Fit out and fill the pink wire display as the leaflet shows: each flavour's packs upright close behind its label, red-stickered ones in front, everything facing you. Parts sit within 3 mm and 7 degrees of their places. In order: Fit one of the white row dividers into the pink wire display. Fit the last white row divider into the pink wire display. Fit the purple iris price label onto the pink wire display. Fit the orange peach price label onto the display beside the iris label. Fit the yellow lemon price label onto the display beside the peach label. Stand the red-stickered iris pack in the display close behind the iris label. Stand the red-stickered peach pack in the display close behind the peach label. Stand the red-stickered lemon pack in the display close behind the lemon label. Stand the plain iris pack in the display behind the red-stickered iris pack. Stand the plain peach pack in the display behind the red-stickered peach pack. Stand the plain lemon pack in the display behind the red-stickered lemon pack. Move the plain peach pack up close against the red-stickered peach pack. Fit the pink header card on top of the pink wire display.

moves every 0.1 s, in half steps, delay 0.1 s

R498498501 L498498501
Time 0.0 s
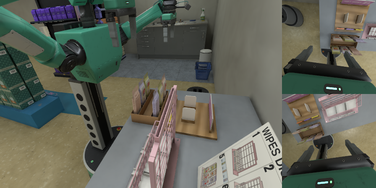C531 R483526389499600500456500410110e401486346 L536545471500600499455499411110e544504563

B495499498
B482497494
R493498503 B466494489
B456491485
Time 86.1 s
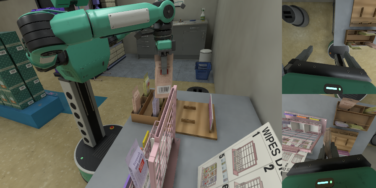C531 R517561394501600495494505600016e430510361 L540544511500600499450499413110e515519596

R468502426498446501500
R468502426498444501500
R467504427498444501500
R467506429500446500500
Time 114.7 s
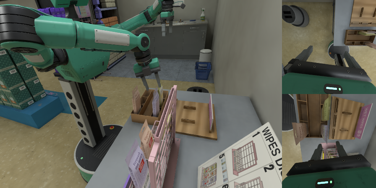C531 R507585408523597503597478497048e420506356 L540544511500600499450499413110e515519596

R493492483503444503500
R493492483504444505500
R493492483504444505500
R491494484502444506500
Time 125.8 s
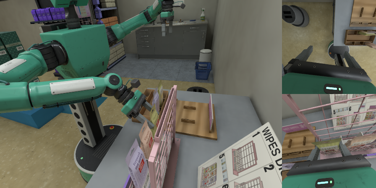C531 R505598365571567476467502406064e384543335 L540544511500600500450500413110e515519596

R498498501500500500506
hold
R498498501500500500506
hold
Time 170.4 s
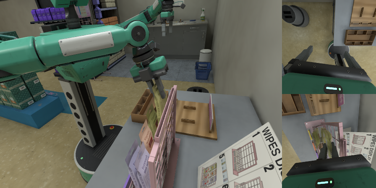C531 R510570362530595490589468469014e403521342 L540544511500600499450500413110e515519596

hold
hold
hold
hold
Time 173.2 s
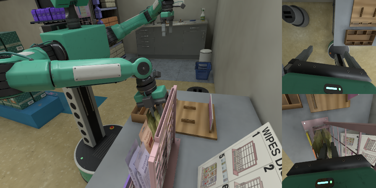C531 R510596362529595487590468469014e405531341 L540544511500600500450500413110e515519596

hold
hold
hold
hold
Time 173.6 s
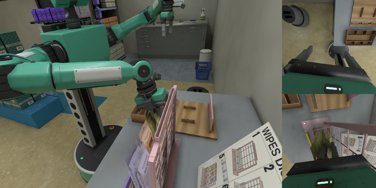C531 R510598362530595487590468469014e405532341 L540544511500600499450499413110e515519596

R498498501500500500512
hold
hold
hold
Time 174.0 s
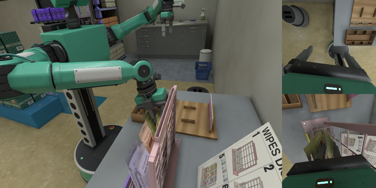C531 R510598362529595487590468469026e405532341 L540544511500600499450499413110e515519596

hold
hold
hold
hold
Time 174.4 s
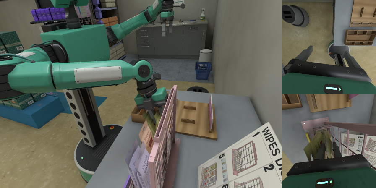C531 R510598362530595487590468469026e405532341 L540544511500600499450499413110e515519596

hold
R494498501
R492498501
R494488502
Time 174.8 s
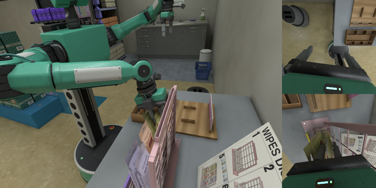C531 R510598362529595487590468470026e405532341 L540544511500600499450499413110e515519596

R496476502
R496464502
R496456502500500500507
R498442501e502472506
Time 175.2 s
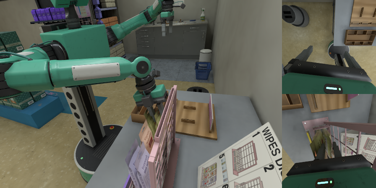C531 R510594362530595487590468470026e404530341 L540544511500600500450500413110e515519596

R497432499500500500512
R488440503500494500500
R480458504502484499503
R473474503503470501500
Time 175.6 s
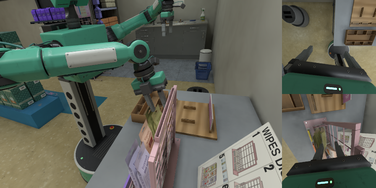C531 R509581363530595488590468471038e402525341 L540544511500600499450499413110e515519596

R473484503503458503500
R476490504504450505500
R476492506504446505503
R478492505504446505500
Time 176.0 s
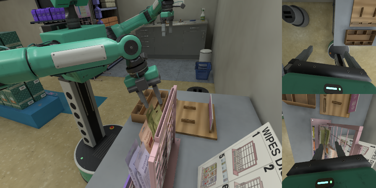C531 R504577363530595499595470498041e396526339 L540544511500600499450500413110e515519596

R477492503504444505500
R477492503504444505500
R478492501503446507504
R478492501503446507500e510500502
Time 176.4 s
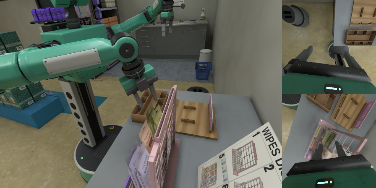C531 R499576364525596513589472535044e394529338 L540544511500600499450499413110e515519596

R478492501502444506500
R476490499501444506500
R477490497501444506503
R479492496499444507500
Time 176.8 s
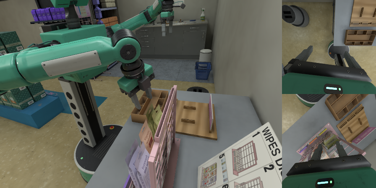C531 R495574364513597523569475568048e395529338 L540544511500600500450500413110e515519596

R478494494499444507500
R478494494499446507500
R477494492499446507505
R478492490498444505500
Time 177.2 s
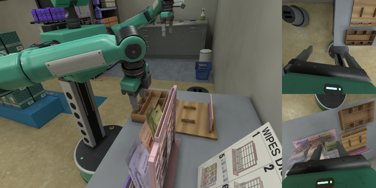C531 R491573363498597524537478590051e398529339 L540544511500600500450500413110e515519596

R480492489496444506503
R482492488496444506500
R485492485495446504500e521488508
R485492485495444504500e515478509
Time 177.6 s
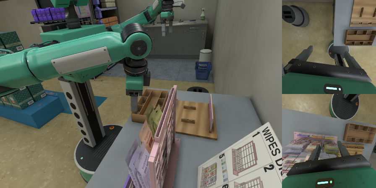C531 R487572360485597519498481598059e402529340 L540544511500600500450500413110e515519596

R487492484495444504505e514466512
R488492483494446502500e512460512
R491492480493446503503e509466511
R493492479493444503500e508474509
